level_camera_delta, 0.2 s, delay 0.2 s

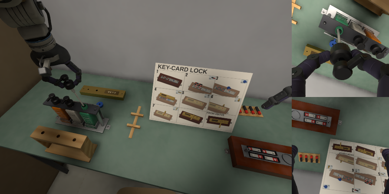R 371 260 197, 0 100 0, -100 0 5, 126, tips 0 -74 146, 0 74 147. L -270 324 346, -3 100 9, -95 0 -30, 26, tips 0 22 145, 0 -20 146. Base. Head 3 49. Camera 634, 0 75 66, 100 0 0

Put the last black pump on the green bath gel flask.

R500500500500500500500 L501498513500470500485t500478491i500529487 B500500500
